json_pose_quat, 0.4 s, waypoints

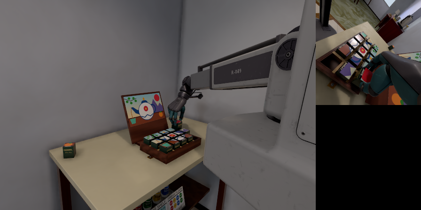R 660 -26 92, 11 -3 -99, -40 91 -8, 37, tips 15 18 122, 24 70 123, 6 70 123, -8 28 64, -17 31 56. Base. Camera -142 427 390, 90 -38 -22, -38 -92 4
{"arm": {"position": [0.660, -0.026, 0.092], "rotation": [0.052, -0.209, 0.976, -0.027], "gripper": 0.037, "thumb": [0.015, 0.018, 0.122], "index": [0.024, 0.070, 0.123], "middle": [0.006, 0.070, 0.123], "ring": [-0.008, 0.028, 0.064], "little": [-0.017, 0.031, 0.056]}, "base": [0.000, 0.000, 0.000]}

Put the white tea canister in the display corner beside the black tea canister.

{"arm": {"position": [0.659, -0.028, 0.086], "rotation": [0.061, -0.204, 0.976, -0.035], "gripper": 0.022, "thumb": [0.016, 0.029, 0.120], "index": [0.024, 0.065, 0.122], "middle": [0.006, 0.064, 0.121], "ring": [-0.009, 0.028, 0.063], "little": [-0.017, 0.031, 0.057]}}
